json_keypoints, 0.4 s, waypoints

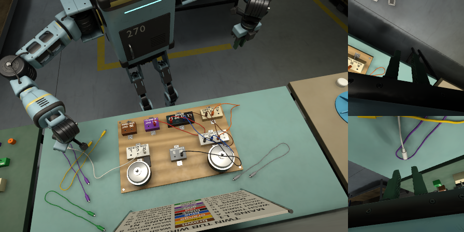R 365 -568 73, -33 -41 -85, 78 -62 0, 23. L 380 340 234, -15 0 -99, 1 100 -1, 23. Base. Camera 910 -242 916, -44 19 -88, 46 88 -5
{"right": {"points": [404.3, -518.9, 174.5, 347.9, -555.0, 72.7, 381.6, -581.6, 72.5]}, "left": {"points": [397.9, 340.8, 353.0, 379.9, 361.6, 234.3, 379.5, 318.9, 234.5]}, "base": [0.0, 0.0, 0.000]}

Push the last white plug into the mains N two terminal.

{"right": {"points": [404.3, -521.1, 162.5, 345.6, -558.7, 62.6, 379.1, -585.7, 62.3]}, "left": {"points": [398.1, 341.0, 352.5, 380.0, 361.8, 233.8, 379.6, 319.1, 234.0]}}
